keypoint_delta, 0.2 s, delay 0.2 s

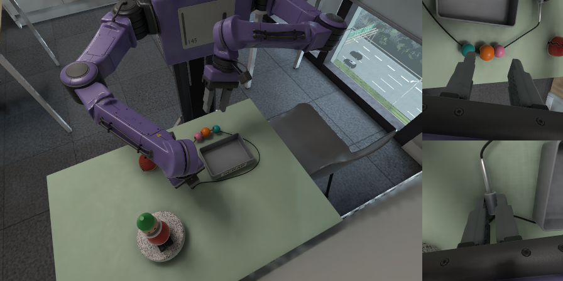R -77 641 271, 1 98 20, 81 -12 58, 14. L 2 534 455, -20 91 -37, -89 -33 -33, 45. Base. Camera 672, -1 85 53, 100 2 0

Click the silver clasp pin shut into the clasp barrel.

R499510501511499507488502491 L499500500 B500500500
